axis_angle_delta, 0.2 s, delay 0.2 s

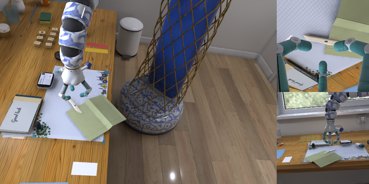R 838 56 813, 1 7 -100, 37 92 7, 47, tips 0 -32 133, 27 16 132, -27 16 132. Camera 1243 619 1583, -60 -37 -71, -67 72 19

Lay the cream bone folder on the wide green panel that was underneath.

position: -0.3 -1.5 -0.7; rotation: -0.31 0.08 -0.95 11.7; thumb: 0.0 0.1 0.0; index: 0.0 0.0 0.0; middle: 0.0 0.0 0.0
